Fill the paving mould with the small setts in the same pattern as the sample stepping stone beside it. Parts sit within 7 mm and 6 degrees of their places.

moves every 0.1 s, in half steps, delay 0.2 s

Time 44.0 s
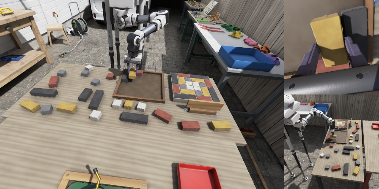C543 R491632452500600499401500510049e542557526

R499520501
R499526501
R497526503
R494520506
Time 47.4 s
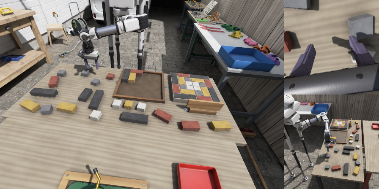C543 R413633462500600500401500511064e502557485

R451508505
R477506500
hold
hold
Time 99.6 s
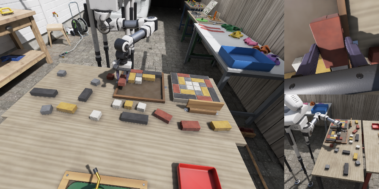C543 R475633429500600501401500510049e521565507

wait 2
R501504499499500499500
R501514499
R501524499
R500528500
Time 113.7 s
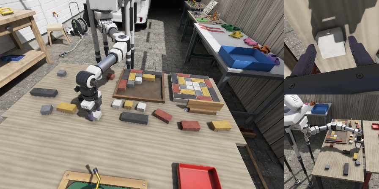C543 R444644363500600500525500597054e476580448

R500500500500500500490
R500500500500500500490
R500492500500500500490
R500480500
R503458503
R509440508
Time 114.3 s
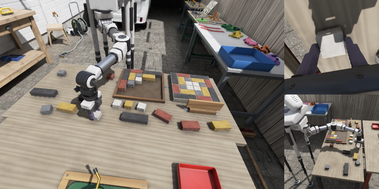C543 R444644363500600500525500597049e476580448

R522432524500498500500
R538438547500496500500
R555454567500496500500
R565472579501496501500
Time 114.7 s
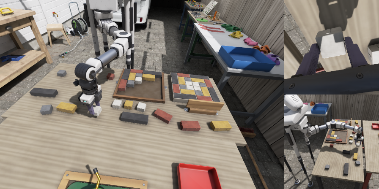C543 R445634365500600500524500597049e479574450

R568486585501494501500
R570494586e582504582
R571498588501494499500e574504582
R571500588503494500500
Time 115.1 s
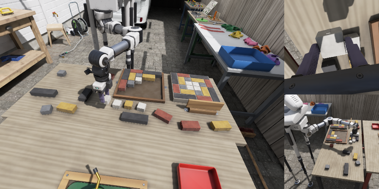C543 R456627378500600499522501598049e496570463

R571500588501494501500
R570500586
R570500586500496500500
R571500585500494500500
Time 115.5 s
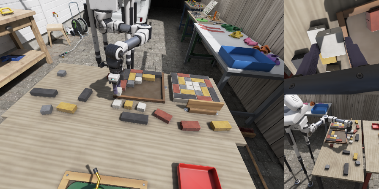C543 R472627397500600500517500599049e510570481

R572500586500494500500
R570502586503494500500
R567506584503496500500
R562514577500496500500
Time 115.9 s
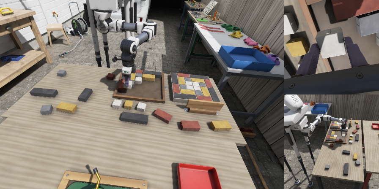C543 R485627412500600499514501599049e519570501

R551520560500496500500
R530524538
R514520517
hold
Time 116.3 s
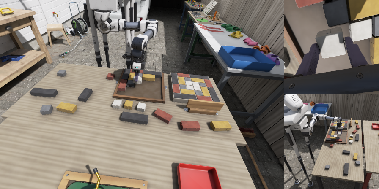C543 R500630430500600499511501599049e523572518

hold
hold
hold
R500508500
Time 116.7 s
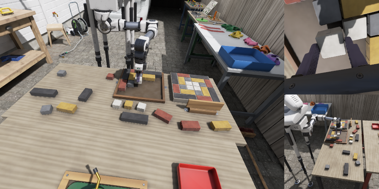C543 R502632432500600500510500599049e524573521

R500516500
R500526500
R499528501
R496526504
R492520509
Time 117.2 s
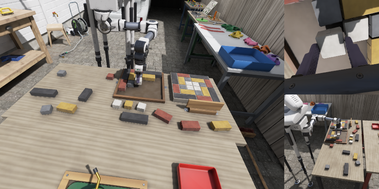C543 R502635432500600500510500599049e524574521

R492514509
R494510506
R499506501
R500506500500500500515
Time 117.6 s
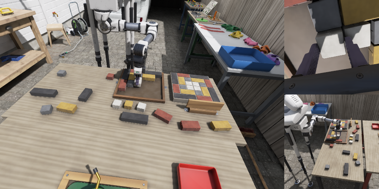C543 R500640433500600500510500599049e524576521

hold
hold
hold
hold
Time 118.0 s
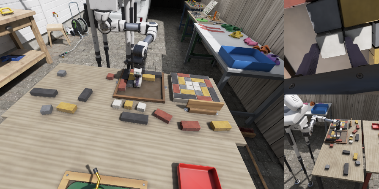C543 R500641433500600500510500599051e524577522

hold
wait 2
R499486501
R496472499
R480464489
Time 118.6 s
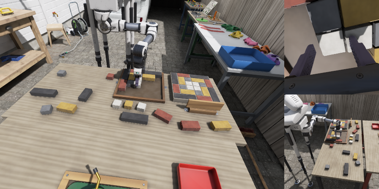C543 R500641433500600500510500599064e524577522

R458468474
R431478459500502500500
R413486447e487498421
R401494441500504500500e481502410
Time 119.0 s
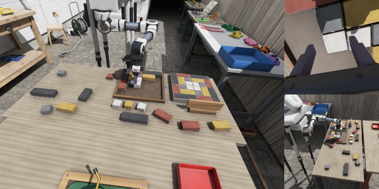C543 R496635431500600500510500599064e523574518

R400498440e476504407
R398500441500504500500
R398500441
R400498440500504500500
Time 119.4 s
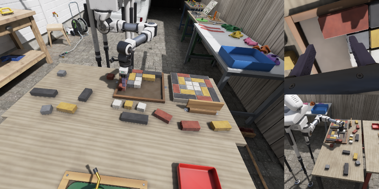C543 R480633422500600500512500599064e520573501

R400500440
R400500440
R400502440499502501500
R400500440499504501500
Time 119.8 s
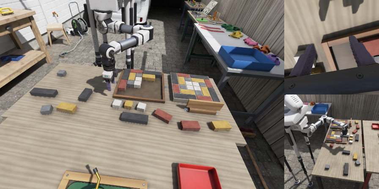C543 R456633408500600500515500599064e511573481

R398500441500504500500
R400500440500504500500
R400502440
R400502440
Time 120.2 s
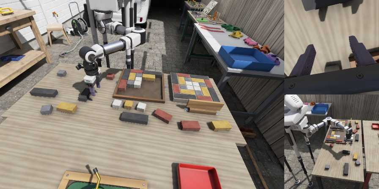C543 R436633396500600500516500599064e497573464

R401500441500504500500
R406502442
R414504448497504500500
R434506462497502500500
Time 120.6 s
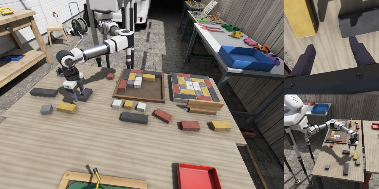C543 R418633385500600501518499598064e478573450

R458506474
R480504486
hold
hold
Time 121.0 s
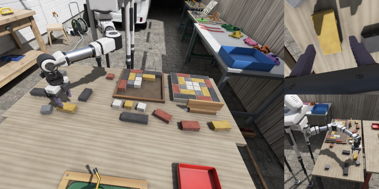C543 R401634376500600500520500598064e463574443

hold
R501512499
R501524499
R501538501
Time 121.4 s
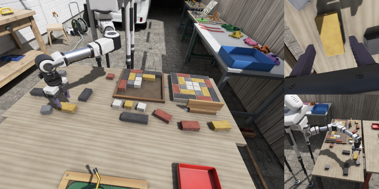C543 R400634375500600500520500598064e462574442

R501542501
R500536500
R500526500
R500514500
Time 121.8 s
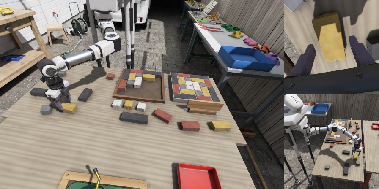C543 R400641375500600500520500598064e462578442

hold
hold
hold
R500498500500500500460
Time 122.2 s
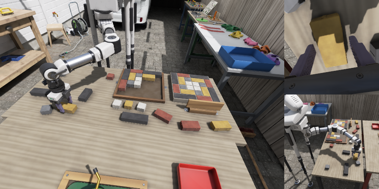C543 R400644375500600500520500598064e462579442

R500500500500500500460
R500500500500500500460
hold
R500500500500500500460
R500500500500500500490
R500492500500500500490
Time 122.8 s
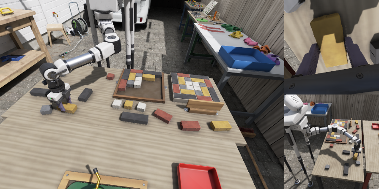C543 R400644375500600500520500598049e462579442

R500478500500500500490
R504456501
R511438505
R530430515
R556436529e561476526
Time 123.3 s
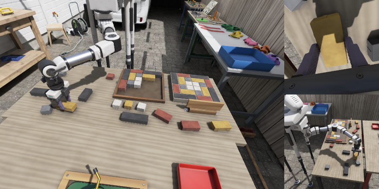C543 R401639375500600500520500598049e462577443

R581454539500498500500e581482537
R594472546501496501500e593492548
R600488549e593492556
R601494550500496500500e590496562
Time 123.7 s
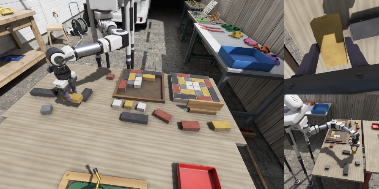C543 R413628381500600499519501598049e473572447

R603500552
R601496550500498500500
R601498550501498501500
R601498550501496501500
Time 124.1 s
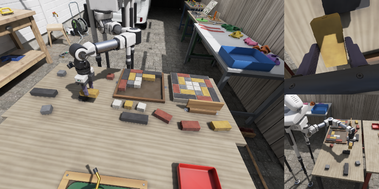C543 R431627390500600499517501599049e492571459

R601498550
R600498552501496499500
R600498552
R601498550500496500500
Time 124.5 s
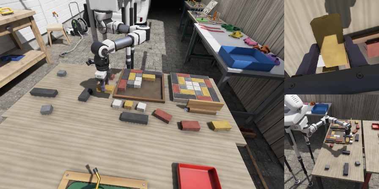C543 R455627401499600500515500599049e506571475

R601498550
R600500549500496500500
R596504548
R590512545
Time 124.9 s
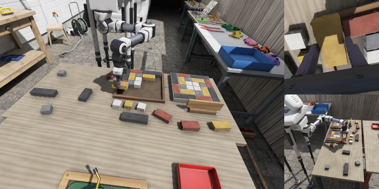C543 R475627412499600500513500599049e516571491

R571518535500498500500
R546522522
R523518511
R507510504
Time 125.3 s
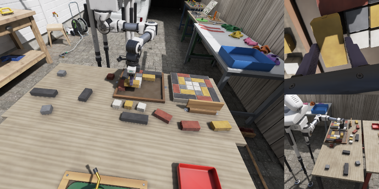C543 R492630420499600500511500599049e521573506

hold
hold
hold
R500506500
R501514501500498497500
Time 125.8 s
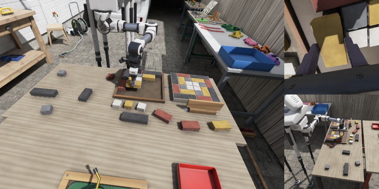C543 R494633421500600500511500599049e522574508

R501522501
R500526500500500500500
R497526503
R494520506
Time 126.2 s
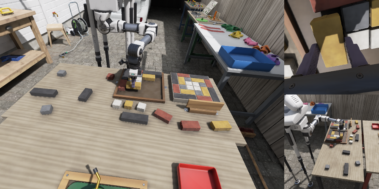C543 R494635421501600500510500599049e522575508

R495512509
R496508504
R497504503
R499504501500500500515
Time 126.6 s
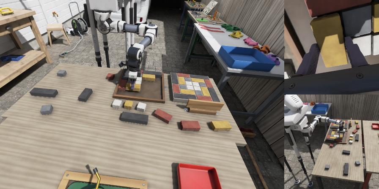C543 R493640422500600500511500599049e522577508

hold
R500500500
hold
hold
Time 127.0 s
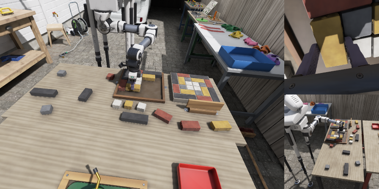C543 R493641422500600500511500599049e522578509

R500500500
hold
hold
R500488500e500500500
R497474500e500496500
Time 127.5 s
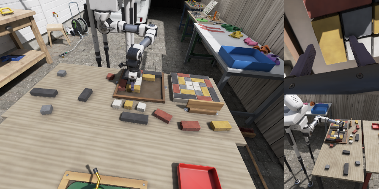C543 R493641422500600500511500599064e522578508

R480468498
R460470495
R431478491
R408484489
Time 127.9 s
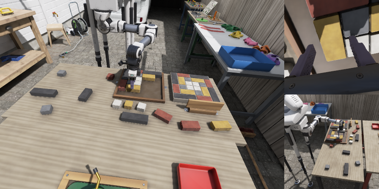C543 R492637422500600500510500599064e522577508

R394490487
R392496485500498500500
R389500485
R389500485
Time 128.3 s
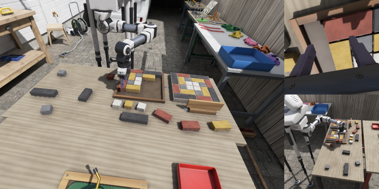C543 R475633420500600500511500599064e519574499

R391500487
R391500487e459504427
R391500487e452508423
R391500487
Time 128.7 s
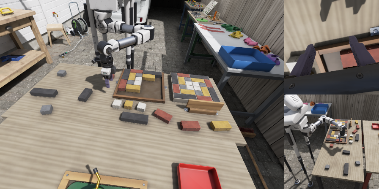C543 R452633417501600500510500600064e513573485

R392498485
R391502487501498501500
R391500484
R392500485
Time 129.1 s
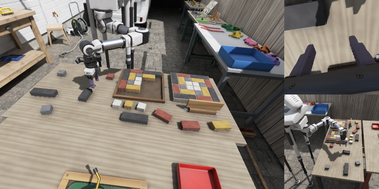C543 R433633415500600500509500600064e503574470

R391500487
R391500487
R391500487
R392500485
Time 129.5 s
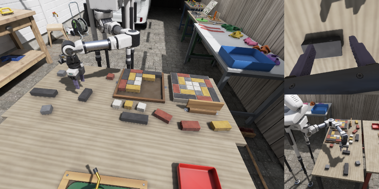C543 R410633412500600500509500600064e487574456

R391500487
R391502487500498500500e403506459
R391502487e400506465
R392502485e398506471
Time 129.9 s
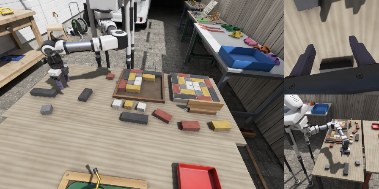C543 R385633409500600500509500600064e469573445

R398500485e402506478
R409504488e409502485
R432506490e433506491
R456506494e459506497
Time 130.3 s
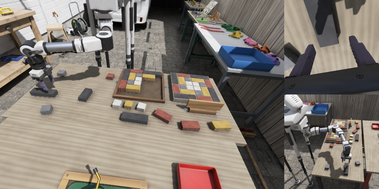C543 R363633406500600501508499600064e448575439

R480502498
hold
hold
R500500500
